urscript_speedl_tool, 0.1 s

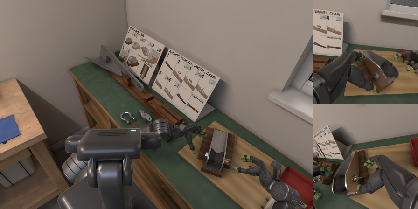R 384 829 497, -72 47 51, 66 22 72, 69, tips 15 5 124, 24 89 126, 6 89 125, -10 40 66, -21 40 59. L 210 805 593, 62 72 -32, -52 8 -85, 95, tips 15 8 124, 21 -102 125, 5 -102 126, -12 -102 122, -28 -102 104. Base. Camera 941, 1 69 73, 100 -1 0

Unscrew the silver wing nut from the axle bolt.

speedl(in_tool([-0.009, 0.013, -0.004, 0.05, 0.12, 0.06]), a=5) # right
rq_move(71) # right
set_thumb([0.000, 0.000, 0.000]) # right
set_index([0.000, 0.000, 0.000]) # right
set_middle([0.000, 0.000, 0.000]) # right
set_ring([0.000, 0.000, 0.000]) # right
set_little([0.000, 0.000, 0.000]) # right
speedl(in_tool([-0.022, 0.055, 0.016, 0.15, 0.27, -0.54]), a=5) # left
rq_move(0) # left
set_thumb([0.000, 0.000, 0.000]) # left
set_index([0.000, 0.000, 0.000]) # left
set_middle([0.000, 0.000, 0.000]) # left
set_ring([0.000, 0.000, 0.000]) # left
set_little([0.000, 0.000, 0.000]) # left
set_base([0.000, 0.000, 0.00])
